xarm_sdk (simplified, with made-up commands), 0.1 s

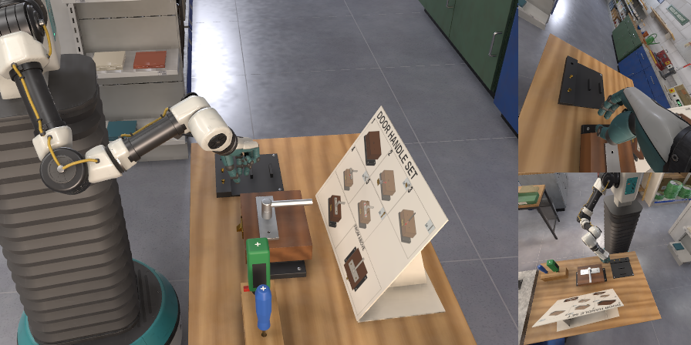R 462 -350 118, 13 -6 -99, 61 79 3, 17, tips 15 31 124, 24 62 125, 6 64 125, -10 40 66, -21 39 59. Base. Camera 240 -1517 1010, 18 78 -60, 97 -24 -1
arm.set_servo_cartesian([462.1, -349.5, 117.8, 178.2, 8.0, 142.4])
arm.set_gripper_position(152)
arm.move_thumb(15.3, 30.9, 124.1)
arm.move_index(23.9, 62.5, 125.2)
arm.move_middle(6.3, 63.8, 125.0)
arm.move_ring(-9.8, 40.3, 66.1)
arm.move_little(-21.4, 38.6, 59.2)
base.move(0.0, 0.0, 0.0)

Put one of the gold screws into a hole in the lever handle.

arm.set_servo_cartesian([452.6, -310.5, 104.2, 180.0, 4.9, 134.7])
arm.set_gripper_position(119)
arm.move_thumb(15.3, 33.6, 123.7)
arm.move_index(23.8, 60.3, 125.2)
arm.move_middle(6.3, 61.6, 124.9)
arm.move_ring(-9.9, 40.5, 65.1)
arm.move_little(-21.4, 39.6, 58.8)
base.move(0.1, 0.1, 0.0)
